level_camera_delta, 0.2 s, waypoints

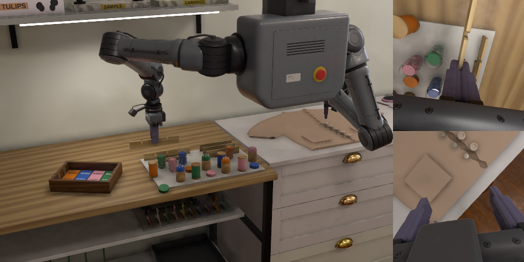R 603 663 1952, 15 88 45, 95 0 -30, 94. L -186 694 1793, -1 100 0, -30 0 95, 4. Camera 812, -1 35 94, 100 2 0

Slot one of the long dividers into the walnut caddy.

R501500500500500500500 L455497470499508501496
